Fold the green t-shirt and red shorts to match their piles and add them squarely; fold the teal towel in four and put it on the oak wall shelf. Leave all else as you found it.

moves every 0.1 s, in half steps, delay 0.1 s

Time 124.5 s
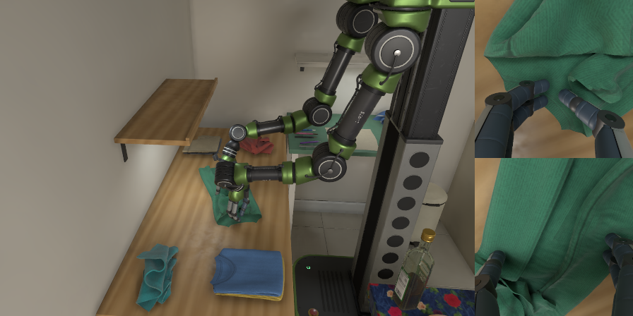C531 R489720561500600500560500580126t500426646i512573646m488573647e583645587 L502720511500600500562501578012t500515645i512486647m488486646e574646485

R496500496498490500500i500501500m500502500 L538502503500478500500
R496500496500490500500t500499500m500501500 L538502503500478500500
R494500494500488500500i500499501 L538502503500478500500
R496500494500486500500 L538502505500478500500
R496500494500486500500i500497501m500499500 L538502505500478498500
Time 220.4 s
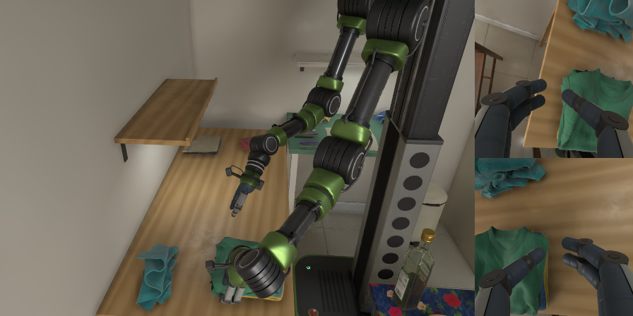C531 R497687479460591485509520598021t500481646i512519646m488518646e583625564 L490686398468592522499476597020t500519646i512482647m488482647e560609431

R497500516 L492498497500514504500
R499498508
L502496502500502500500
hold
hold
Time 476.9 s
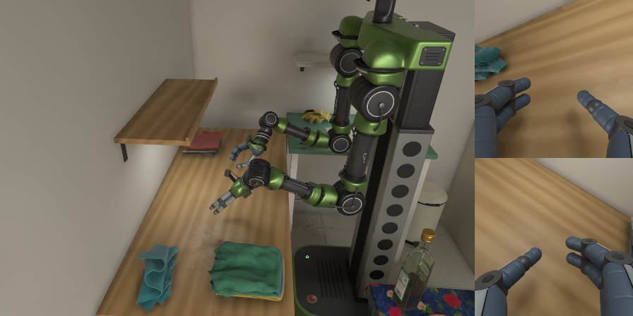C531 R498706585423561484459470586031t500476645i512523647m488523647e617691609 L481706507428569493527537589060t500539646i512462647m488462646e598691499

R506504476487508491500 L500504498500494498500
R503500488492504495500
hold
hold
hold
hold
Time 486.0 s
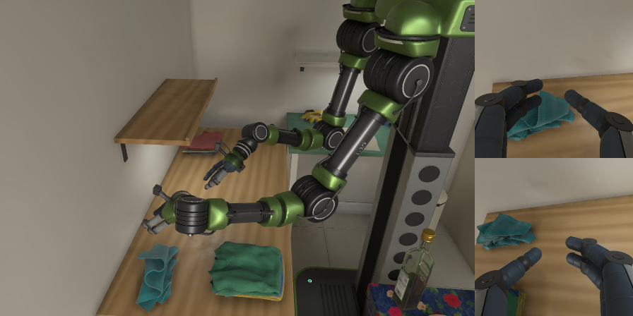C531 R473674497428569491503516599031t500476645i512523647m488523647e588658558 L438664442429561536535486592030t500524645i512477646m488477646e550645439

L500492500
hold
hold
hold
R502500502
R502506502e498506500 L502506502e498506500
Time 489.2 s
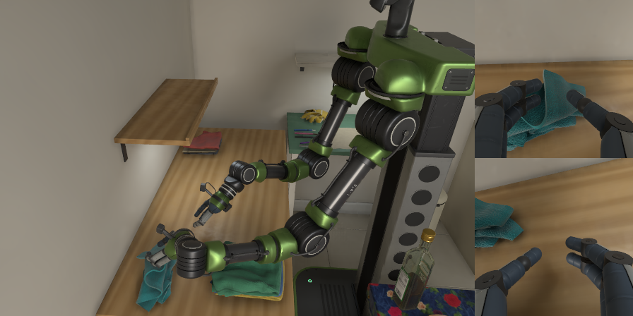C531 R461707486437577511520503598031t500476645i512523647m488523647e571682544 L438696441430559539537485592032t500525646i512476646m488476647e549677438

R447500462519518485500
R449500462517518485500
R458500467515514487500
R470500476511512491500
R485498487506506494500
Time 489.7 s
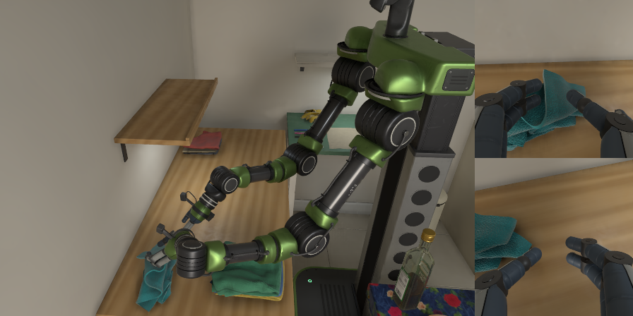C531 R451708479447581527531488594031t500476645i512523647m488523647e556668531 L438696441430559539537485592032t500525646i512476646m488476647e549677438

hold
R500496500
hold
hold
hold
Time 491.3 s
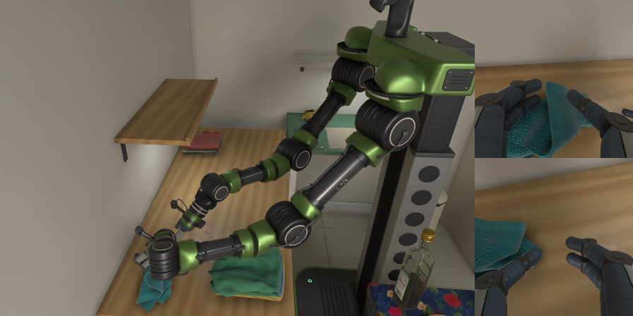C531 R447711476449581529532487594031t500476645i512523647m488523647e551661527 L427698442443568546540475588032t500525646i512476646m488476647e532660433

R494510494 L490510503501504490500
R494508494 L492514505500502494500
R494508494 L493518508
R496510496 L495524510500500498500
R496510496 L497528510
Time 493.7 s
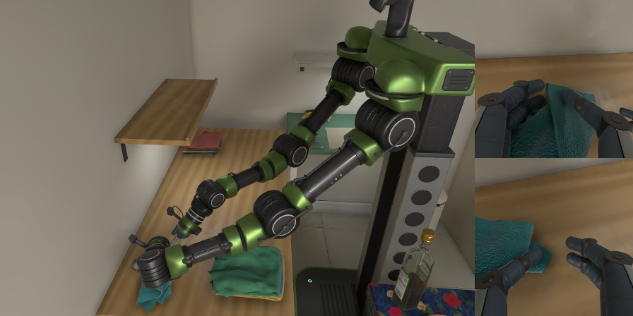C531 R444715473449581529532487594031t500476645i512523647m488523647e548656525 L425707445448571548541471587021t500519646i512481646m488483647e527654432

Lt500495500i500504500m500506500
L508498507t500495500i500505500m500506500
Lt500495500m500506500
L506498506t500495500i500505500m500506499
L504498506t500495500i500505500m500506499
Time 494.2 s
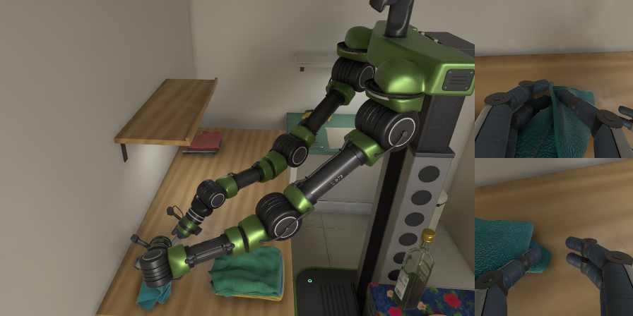C531 R444715473449581529532487594031t500476645i512523647m488523647e548656525 L426708445448571548541471587005t500511646i512487646m488491647e528656433

L506498506t500495500i500505500m500506500
L506496506t500494500i500505500m500506500
L506496506t500493499i500505500m500507499
L506496506t500497499i500505500m500504499
Li500506500m500504498
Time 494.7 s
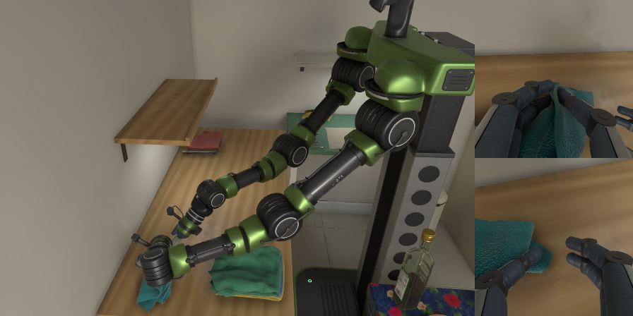C531 R444715473449581529532487594031t500476645i512523647m488523647e548656525 L426707446448571548541471587000t500510647i512492647m488492649e529657434

Li500507499
Li500507499
Lt500487494i500508496m500511495
Lt500478489i500514492m500518492
Lt500472484i500519489m500523488
hold
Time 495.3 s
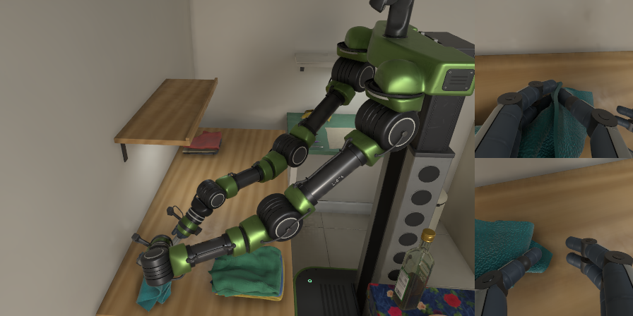C531 R444715473449581529532487594031t500476645i512523647m488523647e548656525 L426708446448571548541471587000t500509646i512495647m488494648e529657434

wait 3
R502500502
R502504502
R500506500
R498508500
R496510498
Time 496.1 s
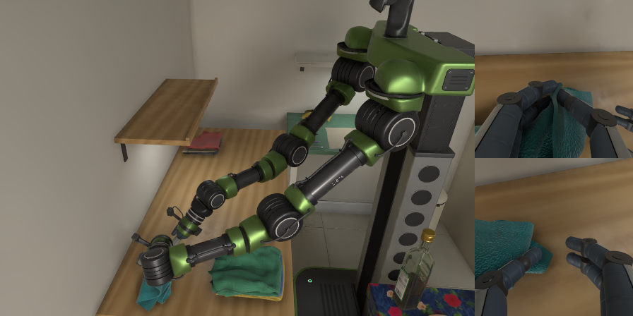C531 R444716473449581529532487594031t500476645i512523647m488523647e547655524 L426707446448571548541471587000t500508646i512496647m488494647e529657434

R496510498
R498510498
hold
R502502500
R504500502
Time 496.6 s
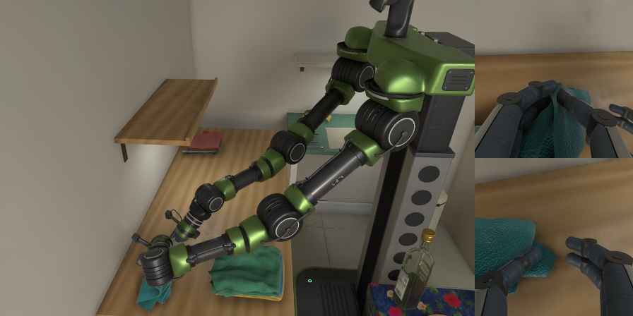C531 R442718472449581529532487594030t500476645i512523647m488523647e545651523 L426708446448571548541471587000t500508646i512496647m488494647e529657434

hold
hold
hold
R504500502
R504502502
R504504502
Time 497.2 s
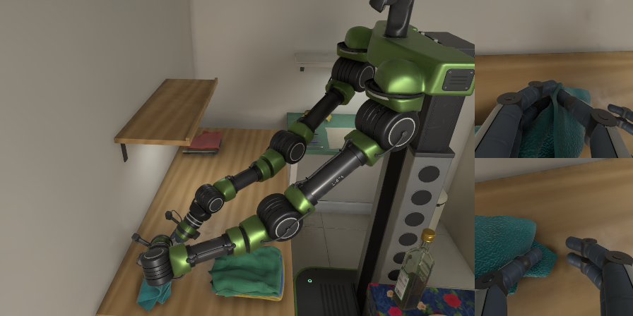C531 R442719472449581529532487594030t500476645i512523647m488523647e545651523 L427707446448571548541471587000t500508646i512496647m488494647e529657434

R504504504
R504504504t500500501
hold
hold
R504502504
hold
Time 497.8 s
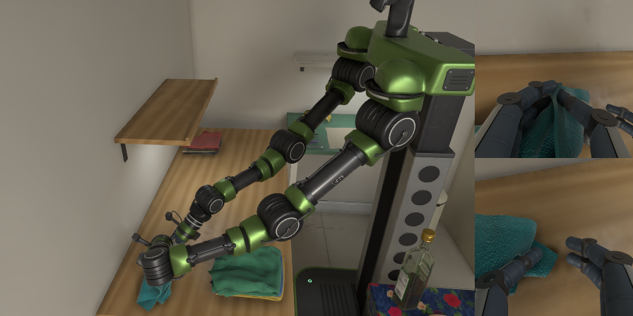C531 R442719472448581528532488594029t500477646i512523647m488523647e545650522 L427707446448571548541471587000t500508646i512496647m488494647e529657434

R504504504
Rt500498500
hold
R504502506
Rt500497501
hold
Rt500497501
hold
Rt500503501i500495500m500495500
R504502504t500504500
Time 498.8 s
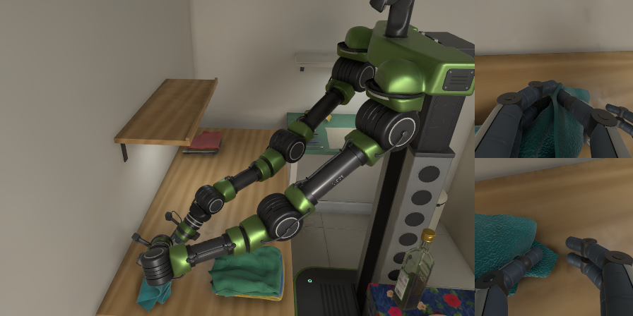C531 R442719472448581528532488594029t500477645i512523647m488523647e545650522 L427707446448571548541471587000t500508646i512496647m488494647e529657434

R504502502t500505500i500495500m500494500
Rt500506500i500494500m500494500
R504502502t500505500i500495500m500494500
R504502502t500505500i500494500m500494500
R504502500t500505500i500494500m500494500
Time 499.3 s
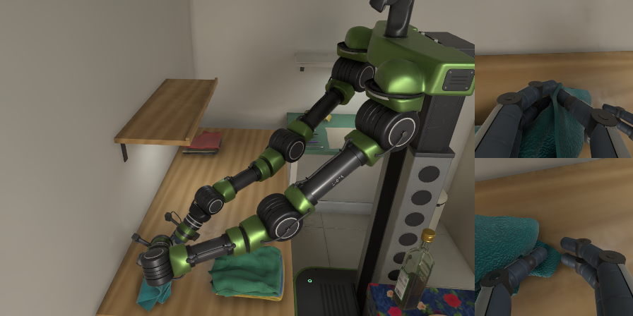C531 R442719471448581528532488594014t500484646i512515647m488515647e544648521 L427707446448571548541471587000t500508646i512496647m488494647e529657434

Rt500505500i500494500m500494500
R504502500t500505500i500494500m500493499
Rt500505500i500494500m500493499
R504504500t500505500i500494500m500493499
Rt500505500i500494500m500493499 L502498502
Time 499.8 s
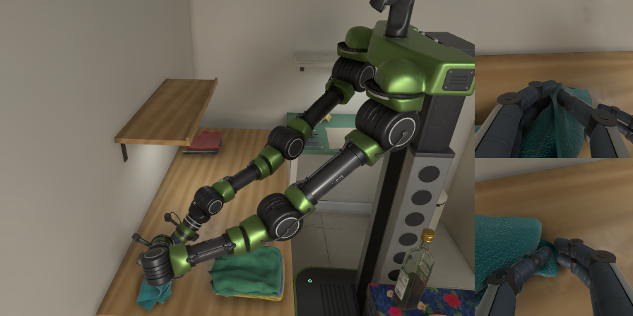C531 R442719471448581529532487594001t500490646i512507647m488510647e543645520 L427707447448571548541471587000t500508646i512496647m488494647e529657434

R504504500t500506500i500494500m500492499
R506504502t500506500
R506502504t500506499m500491498
Rt500504498i500497498m500494497
Rt500512494i500490495m500486494
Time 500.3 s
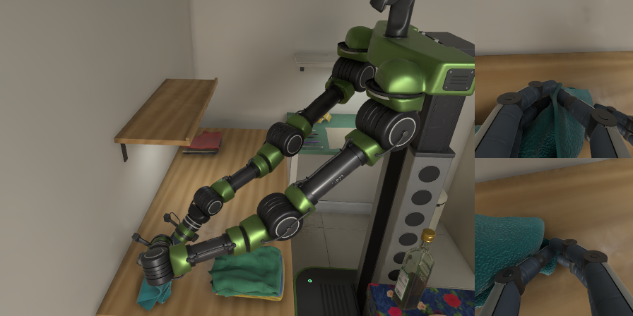C531 R441719470448581529532487594000t500494647i512503648m488510649e542643519 L427707447448571548541471587000t500508646i512496647m488494647e528657434

Rt500521488i500483491m500480490
R506502504t500526484i500479489m500475488
hold
Rm500475488
hold
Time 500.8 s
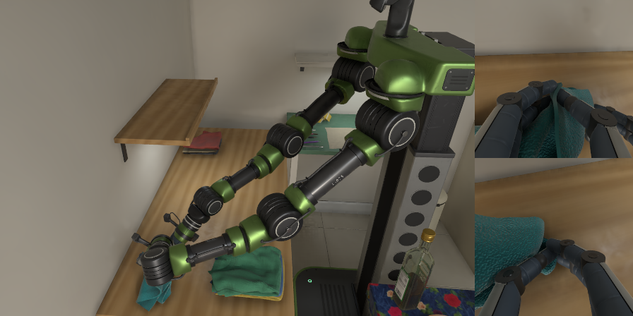C531 R441719470448581529532487594000t500496645i512499646m488510648e542643519 L427707447448571548541471587000t500508646i512496647m488494647e529657434

hold
R506496504
R506490506
R505484508
R505476510t500522487i500485491m500477489
R505474510t500516491i500489494m500482492
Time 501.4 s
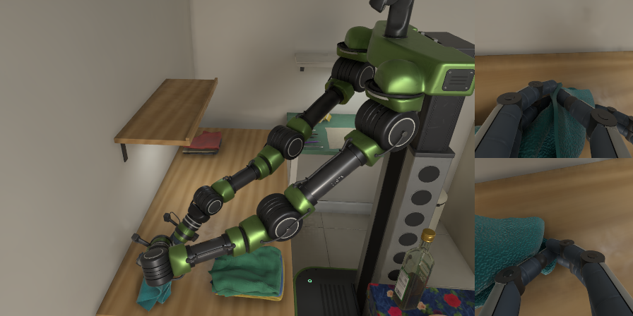C531 R442718470449581529532487594000t500496645i512499646m488510648e544648521 L426708446448571548541471587000t500508646i512496647m488494647e529657434

R507474511t500512494i500493496m500485494
R507474513i500492496
R509476515
R509476515
R511478517
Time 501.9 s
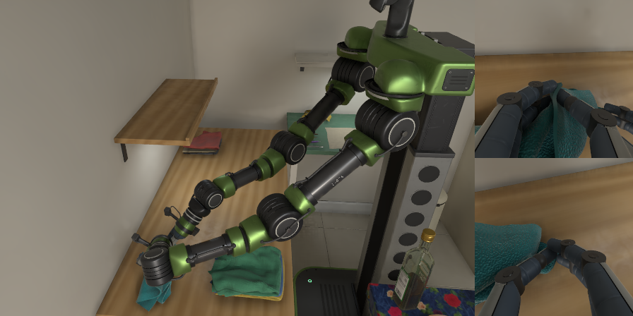C531 R442713472449581529532487594000t500496646i512500647m488510648e547654524 L426708446448571548541471587000t500508646i512496647m488494647e529657434

R511478519
R513480521
R511482519
R509488515
hold
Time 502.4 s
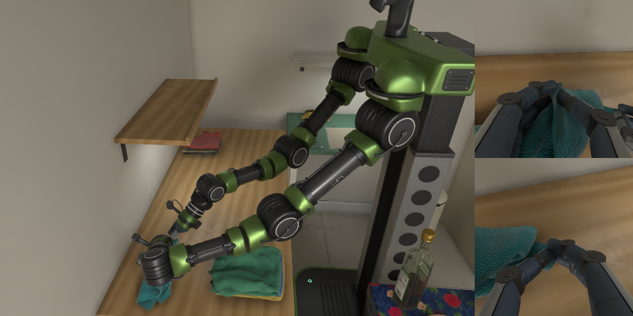C531 R444709476449581528532487594000t500496646i512500647m488510648e550659527 L426708446448571548541471587000t500508646i512496647m488494647e529657434

R506496506
hold
hold
hold
hold
B500498500
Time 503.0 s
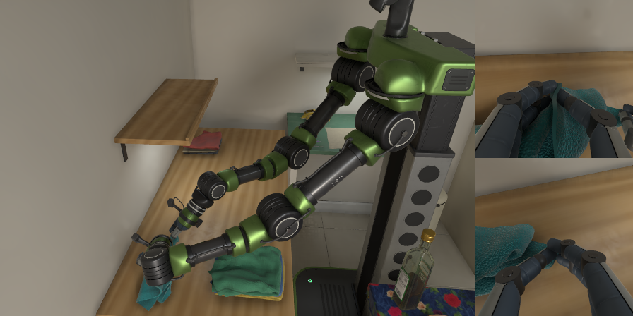C531 R445709476449581529532487594000t500496646i512500647m488510648e550660527 L426708446448571548541471587000t500508646i512496647m488494647e529657434

B500489500
B500474500
B499458500
B499446500
B499441500
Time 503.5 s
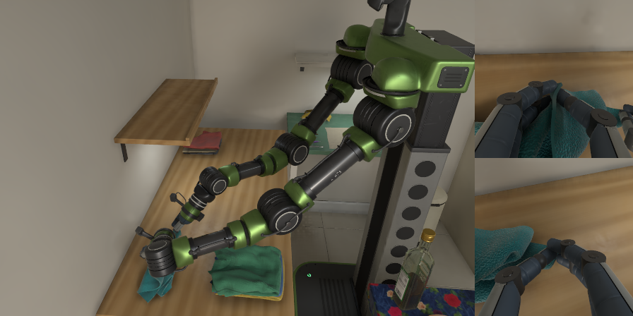C531 R446709491449581529532487594000t500496646i512500647m488510648e552661543 L428708461448571548541471587000t500508646i512496647m488494647e531657449

B500442500
B499450500
B500463500
B500480500
hold
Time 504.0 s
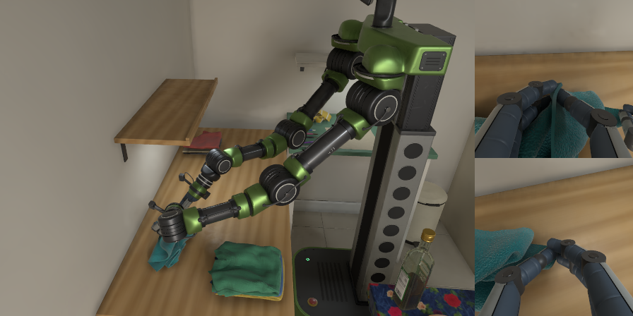C531 R448709515448581528532488594000t500496646i512500647m488510648e554660565 L430707485448571547540472587000t500508646i512496647m488494647e532657471

hold
hold
hold
hold
hold
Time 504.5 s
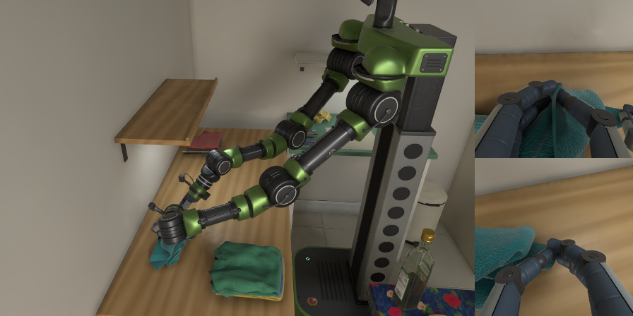C531 R448709513449581529532487594000t500496646i512500647m488510648e554660564 L430708483448571548541471587000t500508646i512496647m488494647e532657471

hold
hold
hold
hold
hold
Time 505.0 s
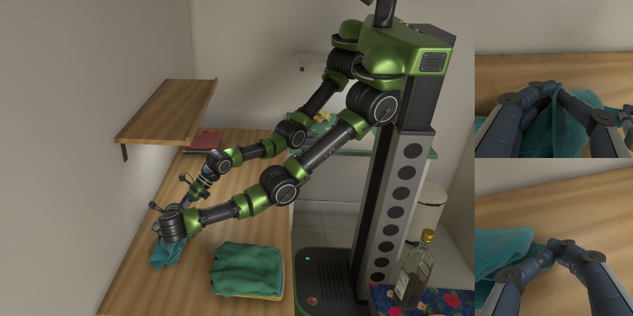C531 R448709514449581529532487594000t500496646i512500647m488510648e554660565 L430708484448571548541471587000t500508646i512496647m488494647e532657471

hold
R505496514504494502500 L505496512496504506500
R506494527510488507500 L506494523491506511500
R509492543515480509500 L510492535487512519500
R512490555519474511500 L513488545482514523500
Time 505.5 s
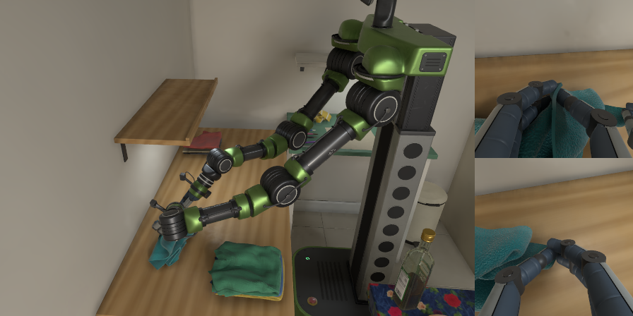C531 R449709517445578529527484595000t500496646i512500647m488510648e556663567 L431707486446570547544477587000t500508646i512496647m488494647e534660473

R514490563523472514500 L517488549480516527500
R516490563525470514500 L520488552480516527500
R516488563525470514500 L521488550480516529500
R516488561523470514500 L523486548480518529500
R516488563523470514500 L523486546478518528500
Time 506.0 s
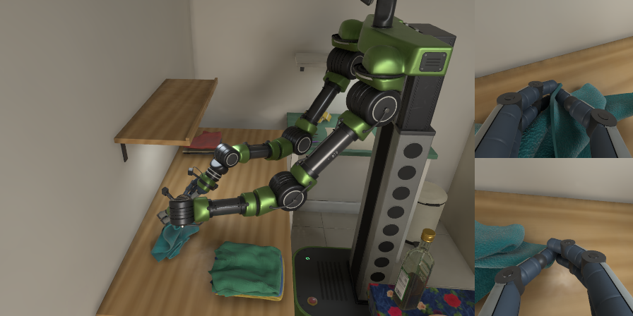C531 R451706530431567528507468595000t500496646i512500647m488509648e564674576 L434705497437565543558501582000t500508646i512496647m488494647e542670480

R518488561523470514500 L525486546480518527500
R518484561525470514500 L527486546480516527500
R520484562525470514500 L529484546480516527500
R520484560525470514500 L531484546480518529500
R520484562525470514500 L531484544478518528500
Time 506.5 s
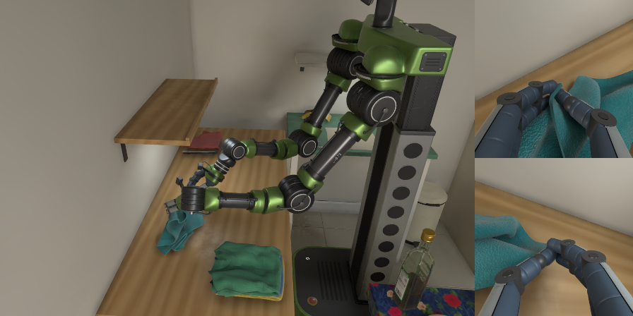C531 R454703542420556523493454588000t500495646i512500647m488509648e572682585 L439702505431559542564522573000t500507645i512496647m488495647e550677486

R520484560523470514500 L533484542478518528500
R522482560523470514500 L533482542478516526500
R522482560523470514500 L533482540480516527500
R522482560525470514500 L533482540480516527500
R522482560525470514500 L533482538480518529500
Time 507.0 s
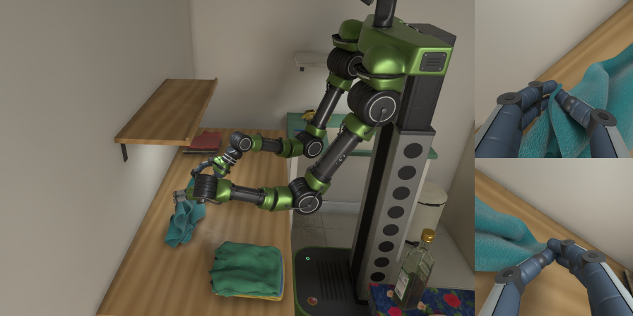C531 R458700553412545513480438576000t500495646i512500647m488509648e581687593 L445699513425551543566545561000t500507645i512496647m488495647e559683490

R524482558525470514500 L535482539480518529500
R526480558523470514500 L537482539480518527500
R530480556523470514500 L541480537478516526500
R534478557523470514500 L546478535478516526500
R536476557525470514500 L550478534478516528500
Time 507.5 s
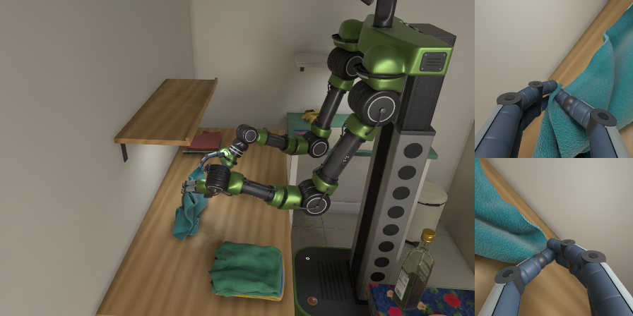C531 R464695566406534498471423557000t500495646i512500647m488509648e589690599 L453695522421542545560567543000t500507645i512496646m488495647e567687494

R540476555525470514500 L552478534480518529500
R544476553525470514500 L556476534480518529500
R550476552523472514500 L560474532480518527500
R554472552523472514500 L564474531480516527500
R556472552523470514500 L566474529480516527500
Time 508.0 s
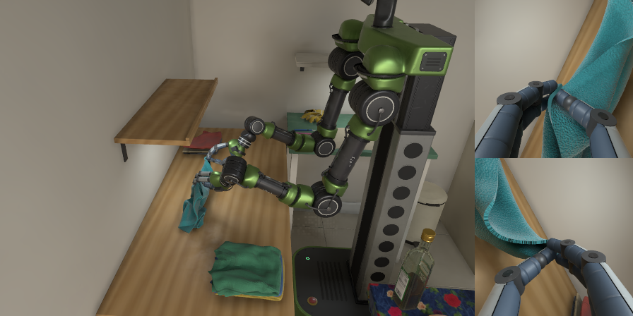C531 R474690576405527483469412536000t500495646i512500647m488508648e599693604 L465690528420533550549583525000t500507645i512496646m488495647e579691496

R559470550525470514500 L570474529480518529500
R561470548525470514500 L572472527478518528500
R563468549525470514500 L574470527478518528500
R565468549523470514500 L574470525480516529500
R565470547523470514500 L574470525480516527500
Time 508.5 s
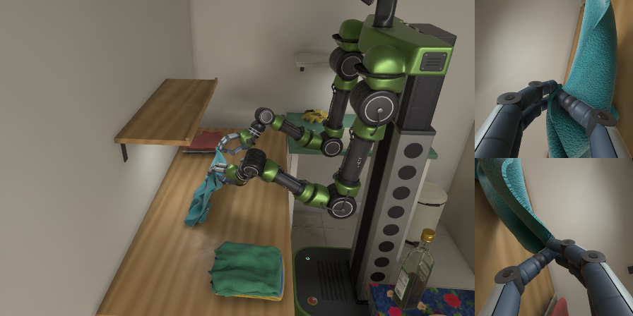C531 R485685585408523468471405516000t500495646i512500647m488508648e609694607 L478684533420525555535593508000t500507645i512496646m488495647e593693497

R555474538519476511500 L565474521484514523500
R544480529515482509500 L551480516487512517500
R525486516510490505500 L529488508
hold
R504496502 L504498500
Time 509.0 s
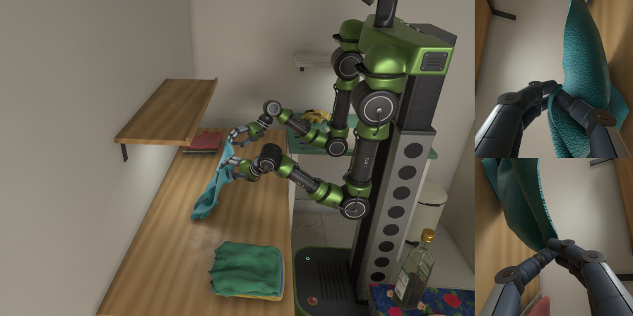C531 R493681590411521459476403503000t500495646i512500647m488508648e613694607 L488681537422521558524597498000t500507645i512496646m488495647e602694497

L502500500500500502500
hold
hold
hold
hold
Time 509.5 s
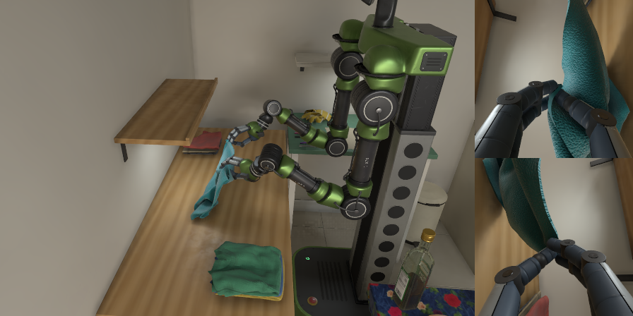C531 R493681591411521459476403502000t500495646i512500647m488508648e613694607 L488681537422521558524597498000t500507645i512496646m488495647e603694497

hold
R500500498 L500500496
L500500496
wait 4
R502492500e500494500 L502494500e498494500
R502484500e500484500 L502484500e498484500
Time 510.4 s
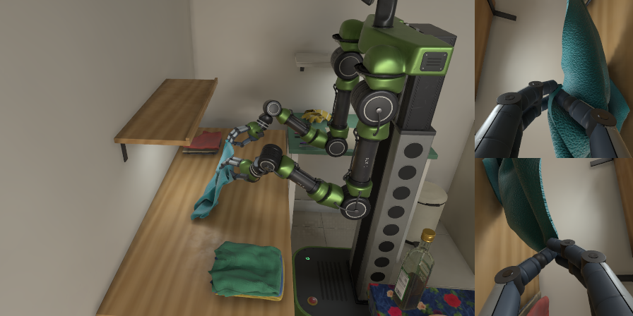C531 R493681590411521459476403502000t500495646i512500647m488508648e613694607 L487681536422521558524597498000t500507645i512496646m488495647e602694497

R502472500e500472500 L502472500e498472500
R502462500e500462500 L502462500e498462500
R502452498e498454500 L502452500e498454500
R502442498e496448500 L502442500e494448500
R502432500e492446501 L502432500e490446501
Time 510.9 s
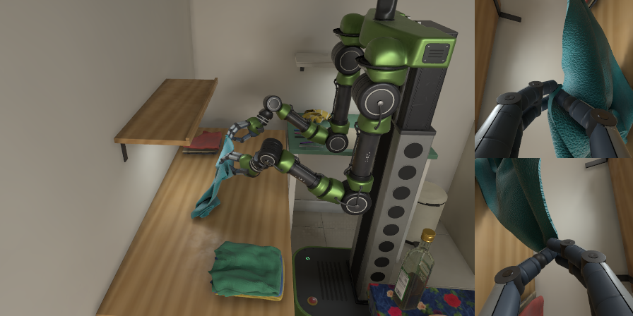C531 R493673590411521459476403502000t500495646i512500647m488508648e613686607 L487673536422521558524597498000t500507645i512496646m488495647e602686497

R502436500e494446500 L502434498e492446501
R502440500e496446500 L502440498e496446500
R502446500e500446500 L502446498e498446500
R502446500e500446500 L502446500e498446500
R502444500e498446500 L502444500e498446500
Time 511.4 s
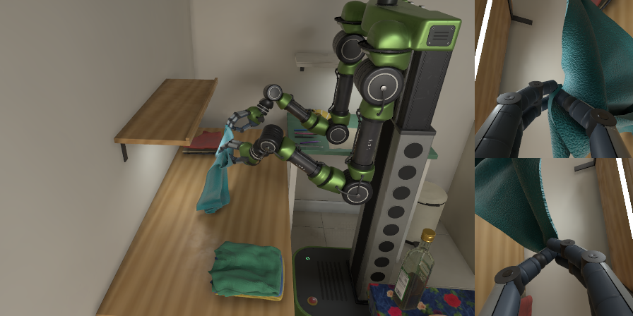C531 R493660590411521459476403502000t500495646i512500647m488508648e612675607 L487661536422521558524597498000t500507645i512496646m488495647e601675497

R502446500e500446500 L502444500e498446500
R502444500e500446500 L502444500e498446500
R504446500e500446500 L502446500e500446500
R504446500e500446500 L502446500e500446500
R504444500e500446500 L502444500e498446500
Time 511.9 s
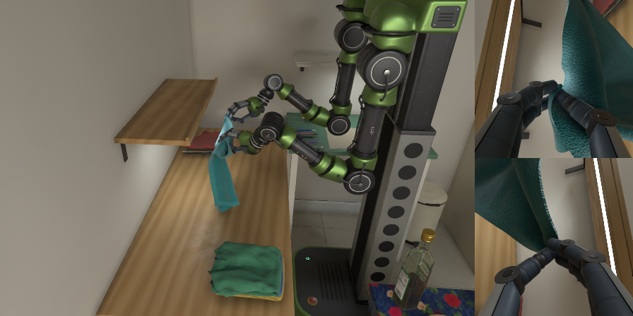C531 R493649590411521459476403502000t500495646i512500647m488508648e612664607 L487649536422521558524597498000t500507645i512496646m488495647e601664497

R502446500e500446500 L504444500e498446500
R502446498e500446500 L504446498e500446500
R502448498e500446500 L502448498e500446500
R502446498e500446500 L502446498e498446500
R502446500e500446500 L502446500e498446500
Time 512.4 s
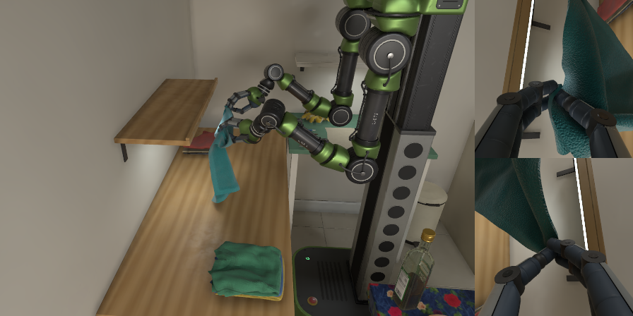C531 R493638590411521459476403502000t500495646i512500647m488508648e612653607 L487639536422521558524597498000t500507645i512496646m488495647e601653497

R502444500e498446500 L502444500e498446500
R502444500e498446500 L502444500e498446500
R502444500e498446500 L502444500e498446500
R502446500e500446500 L502446500e498446500
R502446500e500446500 L504444500e498446500
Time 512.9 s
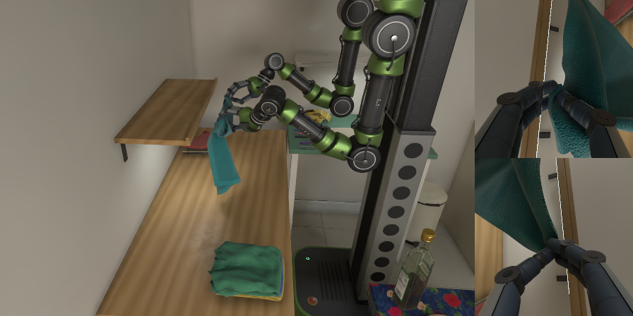C531 R493626590411521459476403502000t500495646i512500647m488508648e612642607 L487626536422521558524597498000t500507645i512496646m488495647e601642497

R502446500e500446500 L504446500e498446500
R504446500e500446500 L504446498e500446500
R504446500e500446500 L502446498e498446500
R504446500e500446500 L502446498e498446500
R502448500e500446500 L502448500e500446500
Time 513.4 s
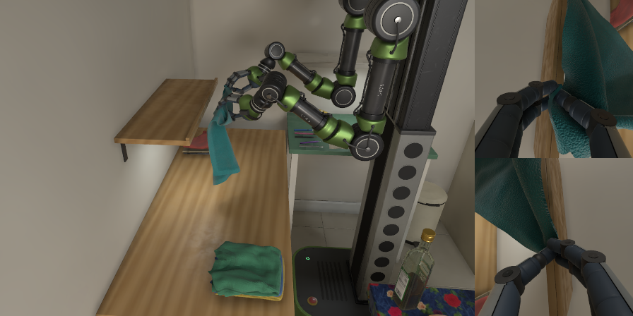C531 R493616590411521459476403502000t500495646i512500647m488508648e613631607 L487616536422521558524597498000t500507645i512496646m488495647e601631497

R502456500e504446500 L502456500e504446500
R502466500e506454500 L502466500e506454500
R502478500e504470500 L504478500e504470500
hold
hold
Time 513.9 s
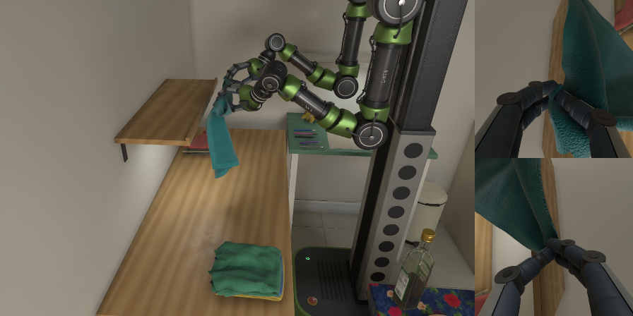C531 R493610590411521459476403502000t500495646i512500647m488508648e614623607 L487610536422521559524597498000t500507645i512496646m488495647e603623497

hold
hold
hold
hold
hold
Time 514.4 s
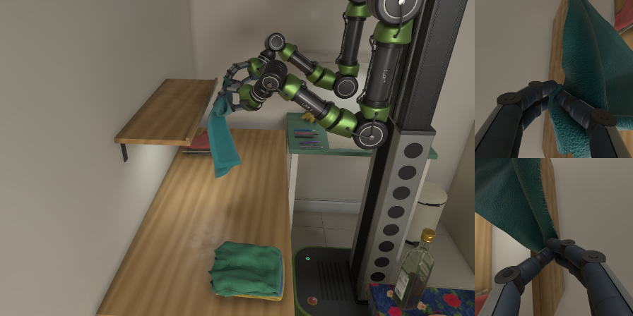C531 R493610590411521459476403502000t500495646i512500647m488508648e613623607 L487610536422521558524597498000t500507645i512496646m488495647e603623497

hold
hold
hold
hold
hold
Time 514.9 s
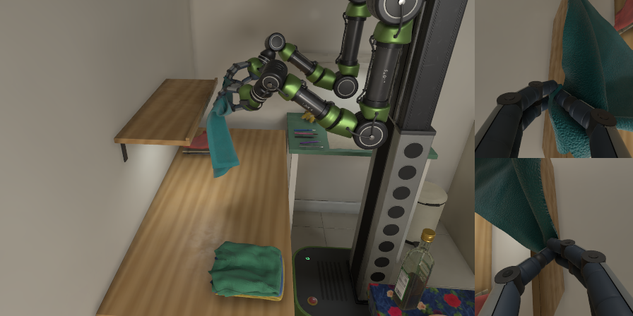C531 R493610590411521459476403502000t500495646i512500647m488508648e613623607 L487610536422521558524597498000t500507645i512496646m488495647e602623497

hold
hold
hold
hold
hold
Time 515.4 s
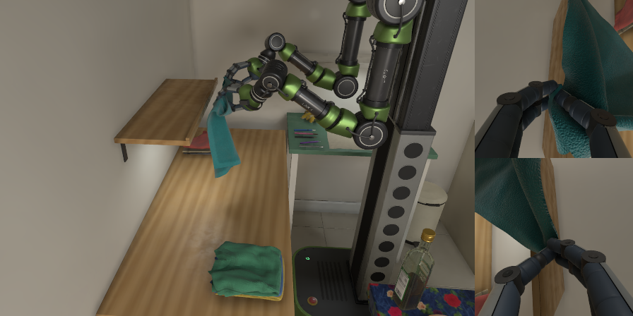C531 R493610590411521459476403502000t500495646i512500647m488508648e613623607 L487610536422521558524597498000t500507645i512496646m488495647e602623497

hold
hold
hold
hold
hold
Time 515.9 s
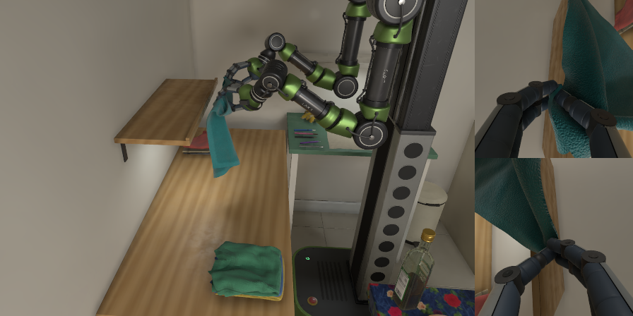C531 R493610590411521459476403502000t500495646i512500647m488508648e613623607 L487610536422521558524597498000t500507645i512496646m488495647e602623497

hold
hold
hold
hold
hold
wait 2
